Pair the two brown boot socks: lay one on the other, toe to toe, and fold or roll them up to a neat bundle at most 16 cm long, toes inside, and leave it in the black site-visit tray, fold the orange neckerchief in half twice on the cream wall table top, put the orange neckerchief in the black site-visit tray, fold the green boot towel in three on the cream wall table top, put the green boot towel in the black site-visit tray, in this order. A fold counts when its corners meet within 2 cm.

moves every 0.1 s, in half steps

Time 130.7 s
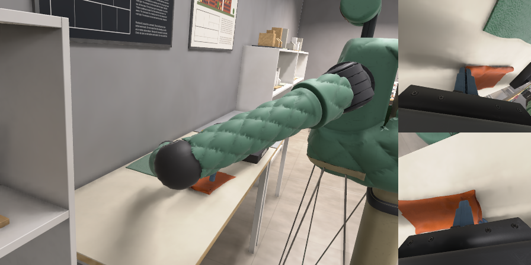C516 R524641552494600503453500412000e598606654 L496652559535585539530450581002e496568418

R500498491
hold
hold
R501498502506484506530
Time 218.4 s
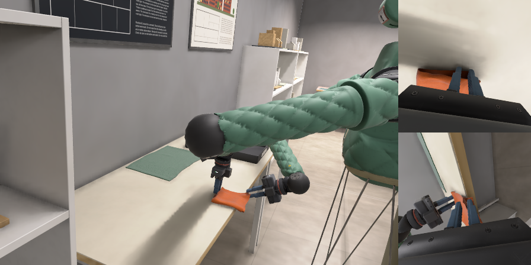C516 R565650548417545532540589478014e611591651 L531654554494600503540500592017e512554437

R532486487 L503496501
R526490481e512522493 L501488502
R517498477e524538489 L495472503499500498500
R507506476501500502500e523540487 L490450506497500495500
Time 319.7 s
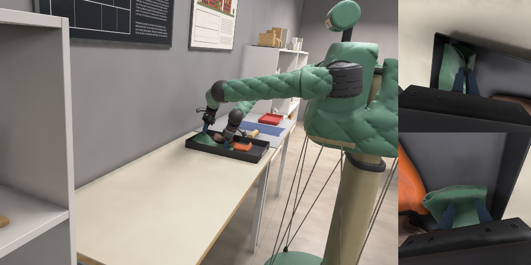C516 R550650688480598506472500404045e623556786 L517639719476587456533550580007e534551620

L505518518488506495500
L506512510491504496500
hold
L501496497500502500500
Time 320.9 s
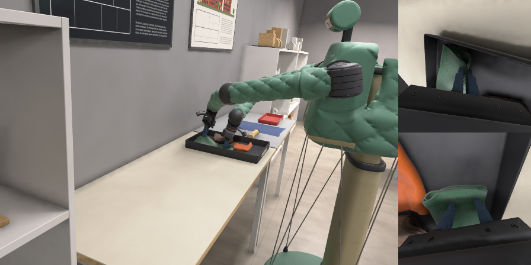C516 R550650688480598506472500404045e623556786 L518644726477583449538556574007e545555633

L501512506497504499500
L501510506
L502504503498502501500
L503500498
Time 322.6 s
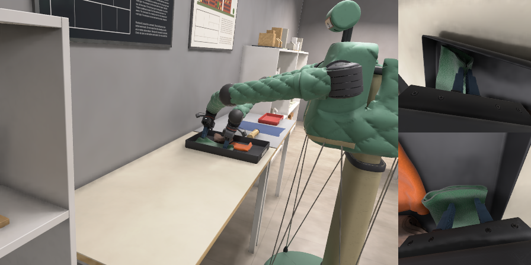C516 R550650688480598506472500404045e623556786 L517646724477582448538557573015e546557634

hold
hold
L501494497
R503492496 L503482501503502498500
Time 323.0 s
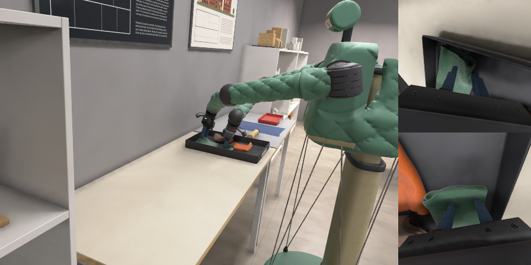C516 R550650688480598506472500404045e623556786 L517645725477582448538557573034e546557634

R503484498 L505470504506502494500
R508472498500504500500 L504466503513500490500
R515464498501506497500 L503470501519498485500
R520462498499506494500e505476509 L497476490526496481500
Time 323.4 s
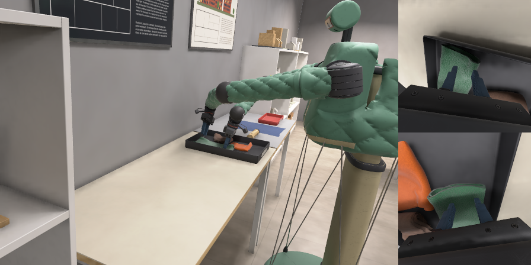C516 R552644688481598506469500405045e624555787 L517639726484589457543545578034e541554629

R523462501497508490500e510478510 L492482482532496480500
R527464503496510489500e517486511 L488486475534496479500
R529466502496510489500e517488511 L488490475534496479500
R527468503496510489500e515486510 L488494475532496480500
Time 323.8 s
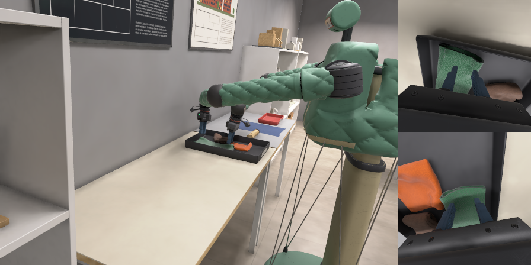C516 R557637689489599504462500407045e627550789 L515637721500598480545518587034e530555610

R525472504497510490500e511486508 L491494475529496482500
R517482502499506494500 L493496483516498489500
L499496494
hold
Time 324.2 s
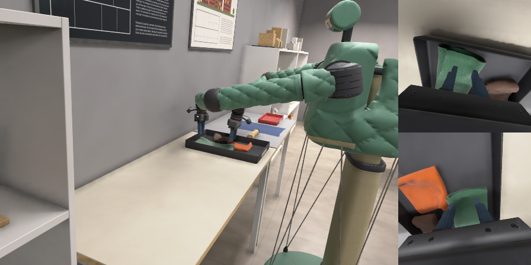C516 R560634689493600503459500409045e629548790 L513637719507599490545506589034e526559600

hold
L494502485504502500495
L486506471509506500500
L480510463511508499500
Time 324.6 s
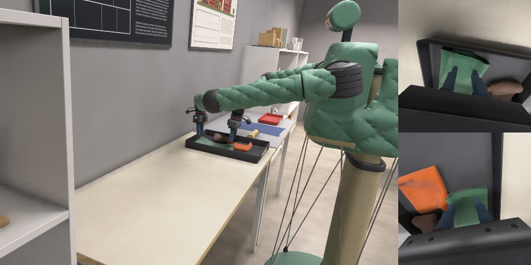C516 R560635689493600503459500409045e628548790 L511638715507600494548502588029e524560596

L481510465511508499495
L481514470509508500500
L483518473509510500500
L485522477507510501500
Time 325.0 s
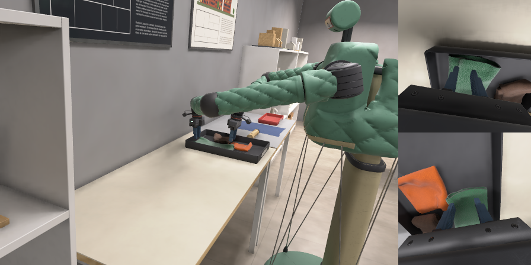C516 R560635689493600503459500409045e628548790 L507642709507600500554496584028e522562587

L489522481505508502500
L496514489
L500502496502502499500
hold
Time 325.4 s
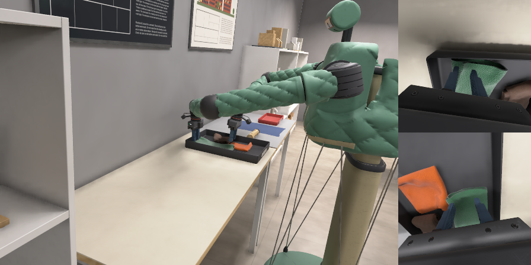C516 R560635689493600503459500409045e628548790 L505645708507600502556494583028e522564584

hold
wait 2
L503508496499500503500
L502518499497500504500
L502520499
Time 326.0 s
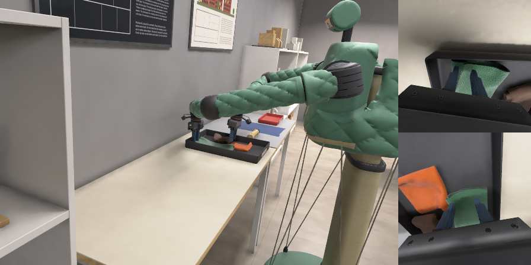C516 R560635689493600503459500409045e628548790 L505647708506600501556496583028e523565585

L500512500
L499506498499500503500
hold
L503496496500500500500
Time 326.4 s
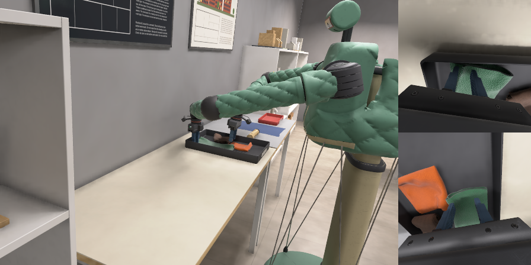C516 R560635689493600503459500409045e628548790 L505650708505600500556497583028e523566586

hold
L501496497500500500495
hold
hold
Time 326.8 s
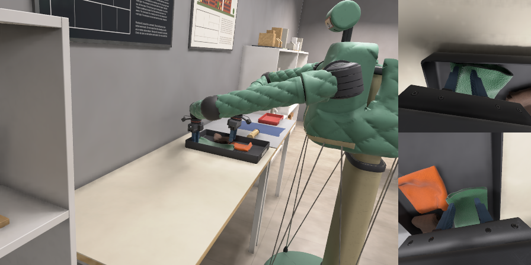C516 R560635689493600503459500409045e628548790 L505650708505600500556497583022e523566586

L502496499500500500495
hold
L501496497500500500495
L503498496
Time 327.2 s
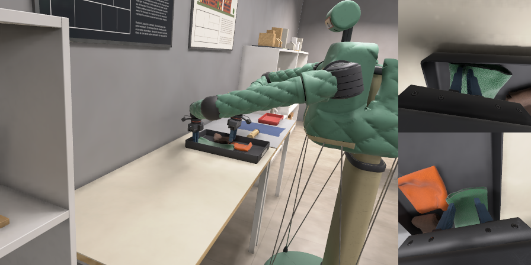C516 R560635689493600503459500409045e628548790 L505650708506600500556497583012e523566586

L503498496500500500497
hold
L501496497501500502497
hold
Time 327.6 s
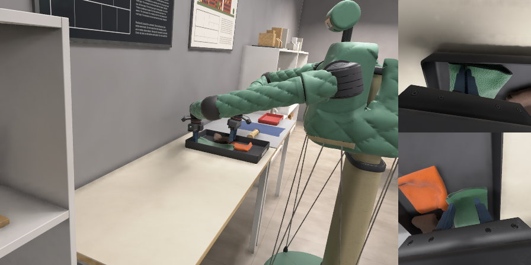C516 R560635689493600503459500409045e628548790 L505650708505600500556497583003e523566586

L502496499500500500497
hold
hold
L501496497500500500505
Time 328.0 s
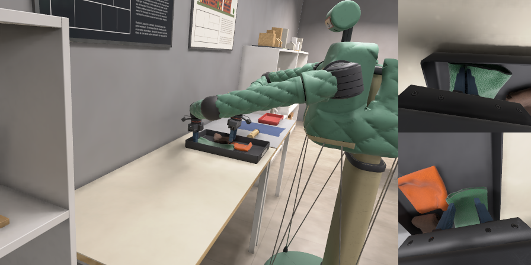C516 R560635689493600503459500409045e628548790 L505650708505600500556497583003e523566586

hold
hold
hold
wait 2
L500488496503500498500
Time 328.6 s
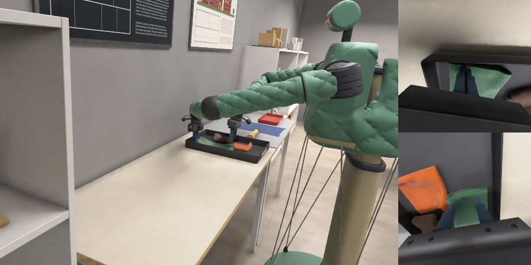C516 R560635689493600503459500409045e628548790 L505649708506600500556497582003e523566586

L499480494508500498500
L496480489510498497500
L494484485509496495500
L493490483509496495500
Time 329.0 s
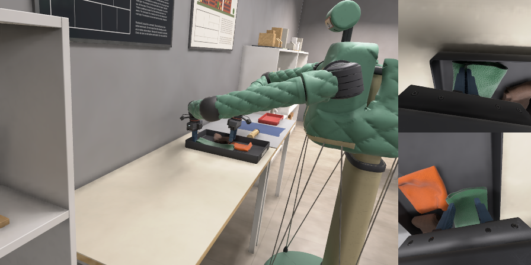C516 R560634689493600503459500409045e628548790 L504646706508599506555490583003e522566580

L494496485507496496500
L496502489507494496500
L497506490505494497500
hold
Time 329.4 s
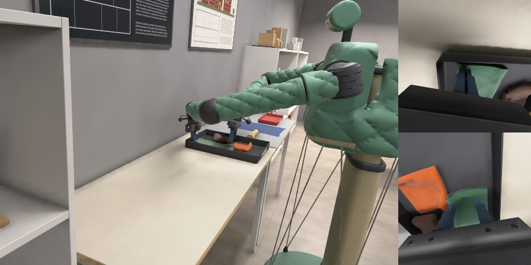C516 R560635689493600503459500409045e628548790 L502647704510599511551485585003e521568576

hold
hold
hold
L500498491497500502500
L498498488492500502500
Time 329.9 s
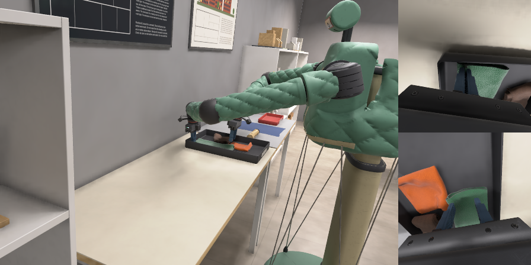C516 R560635689493600503459500409045e628548790 L502648703510599509551487585003e521568576

hold
L500496496
hold
hold
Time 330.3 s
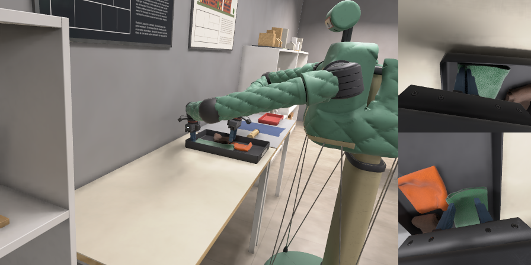C516 R560635689493600503459500409045e628548790 L502648703509599507552489585003e521567576

L502496499501500502523
hold
L503496496500500500500
hold
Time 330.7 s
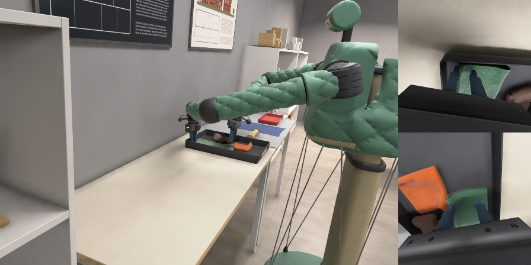C516 R560635689493600503459500409045e628548790 L502647702509599507552489585026e521567576

L502496499
L503484501498500501500
L505470502497500502500
L508460507494498501500
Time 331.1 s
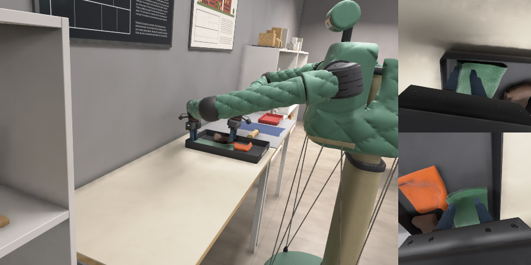C516 R560635689493600503459500409045e628548790 L502644703508600505552491585026e521565577

L514458513491494500500
L519464522489494501500
L524474526489494501500
L526478531491494500500
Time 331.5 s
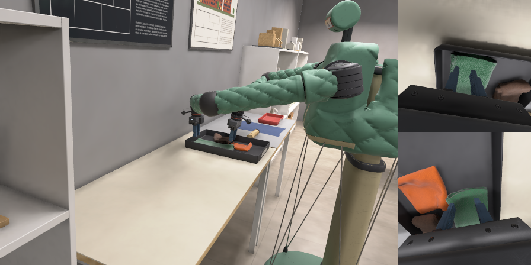C516 R560635689493600503459500409045e628548790 L506638708507600498548498588026e521561584

L527484533491494500500
L526488531493496499500
L525490528493496499500
L515492515
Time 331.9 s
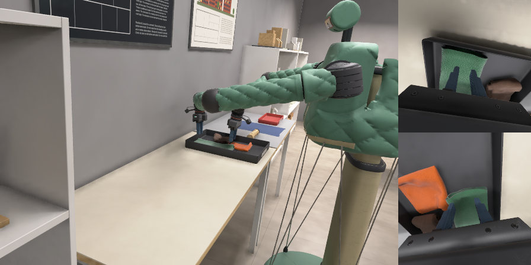C516 R560635689493600503459500409045e628548790 L512636715508599493545503589026e524559594

hold
hold
hold
R502474487499502498535 L501474486504500503540
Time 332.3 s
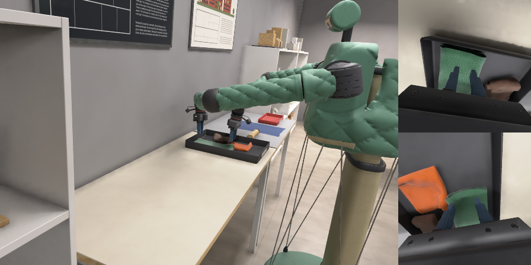C516 R560634689494600503459500409045e628548790 L512635715508599493545503589026e524559595

R502450474498502497500 L500450475505500504540
R499436457498500497500 L494436456506500503540
R499436441497500495500 L492434440506500503540
R500446427e438490471 L485446424506500503531
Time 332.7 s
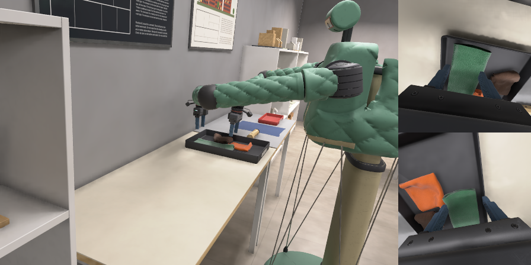C516 R559621679497600501458500409080e622546788 L510622705504600498544500590077e519553583

R499460420500500496500e429498464 L482460414504500503500
R499474420e428506458 L479472409501500502500
R499478420499500498500e432512456 L478476407
R500478418e430508452 L478476407501500502500
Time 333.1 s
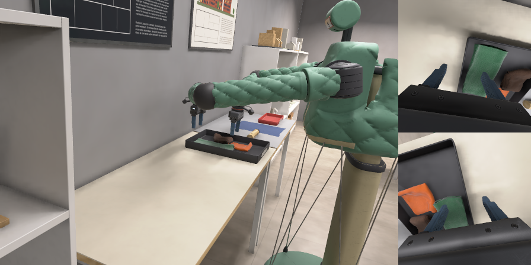C516 R559616662499600501458500409080e606546779 L505617686503600499545500590080e514549563

R500478418499500498500 L478476407
R500478418 L478474407501500502500
R501480415499500498500 L477476405
R501482419 L478478411499500503500
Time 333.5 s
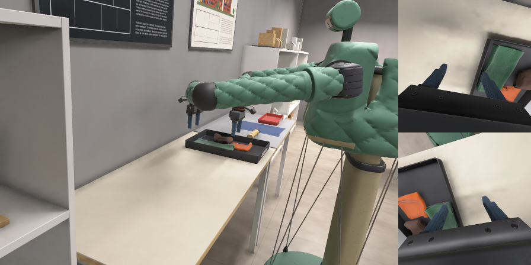C516 R558612645500600501458500409080e590548767 L499612666501600500544499590080e513546543

R500482427e445506446 L479480418
R500484438499500498500e454502455 L484482431
R500488454 L490486449500500500500
R501492477 L494492473
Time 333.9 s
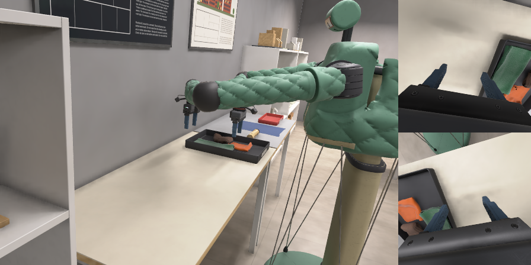C516 R557609633501600500458501409080e580548756 L495609653500600500544500590080e514543529

R503496494
hold
hold
hold
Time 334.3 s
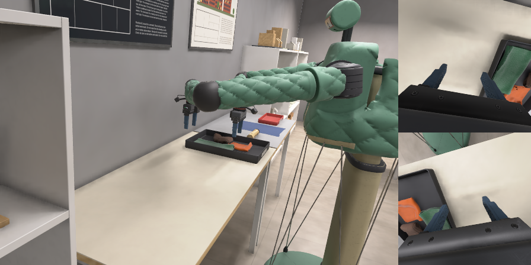C516 R558609633501600500458500409080e579548755 L495609653500600500544500590080e514543528

hold
hold
R503498501 L503496501
hold
hold
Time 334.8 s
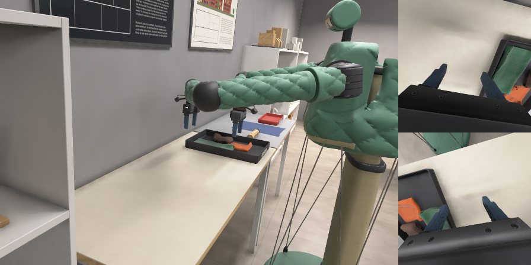C516 R558609633501600500458500409080e579548756 L495609653500600500544500590080e514543528

L503498501
hold
hold
hold
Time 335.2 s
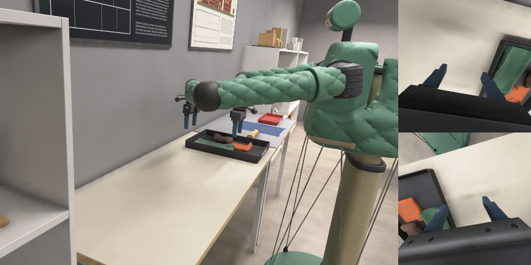C516 R558609633501600500458500409080e579548756 L495609653500600500544500590080e514543528

hold
hold
hold
hold
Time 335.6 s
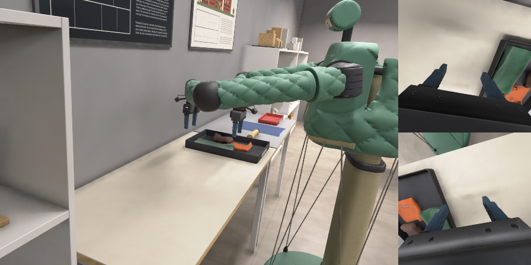C516 R558609633501600500458500409080e579548756 L495609653500600500544500590080e514543528

hold
